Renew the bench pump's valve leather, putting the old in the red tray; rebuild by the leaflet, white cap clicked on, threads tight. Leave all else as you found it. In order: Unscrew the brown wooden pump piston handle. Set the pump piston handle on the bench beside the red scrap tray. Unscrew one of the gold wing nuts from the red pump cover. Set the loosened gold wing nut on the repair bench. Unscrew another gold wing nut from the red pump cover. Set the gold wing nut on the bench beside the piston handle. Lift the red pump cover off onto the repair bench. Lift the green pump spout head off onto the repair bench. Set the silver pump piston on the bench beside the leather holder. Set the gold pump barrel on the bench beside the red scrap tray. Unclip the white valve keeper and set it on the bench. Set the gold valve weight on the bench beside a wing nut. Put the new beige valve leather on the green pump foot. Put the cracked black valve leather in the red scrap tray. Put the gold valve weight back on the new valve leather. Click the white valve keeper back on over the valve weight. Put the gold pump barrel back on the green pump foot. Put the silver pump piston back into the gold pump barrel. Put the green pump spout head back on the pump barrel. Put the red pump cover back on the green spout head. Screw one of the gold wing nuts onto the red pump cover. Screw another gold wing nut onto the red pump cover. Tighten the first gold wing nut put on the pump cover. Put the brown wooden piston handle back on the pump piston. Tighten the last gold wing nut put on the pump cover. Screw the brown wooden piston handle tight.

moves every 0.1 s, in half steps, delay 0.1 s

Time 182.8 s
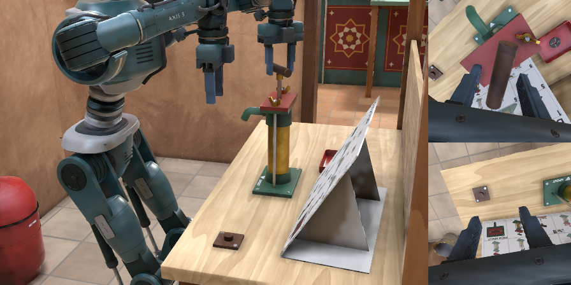C521 R498588546500600500527500596053e437546504 L540587599500600500595500533050e526546672

L502500500502598500500
L500500500500602500500e500502500
L500500500500602500500
L500498502500600500500
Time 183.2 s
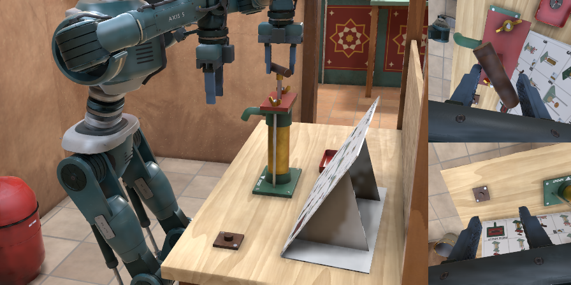C521 R498588546500600500527500596053e437546504 L541587599500600500593500464050e526547671

L500500502500590500500
L500500500500578500500
L502500500500562498500
L502500500500550498500
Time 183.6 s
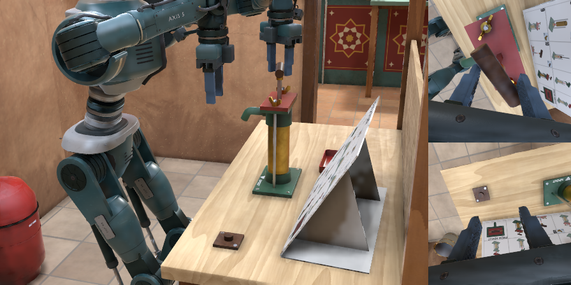C521 R498588546500600500527500596053e437546504 L540587599500600500556500417051e527548671

L502500500500538500500
L502500500500528500500e500496502
hold
hold
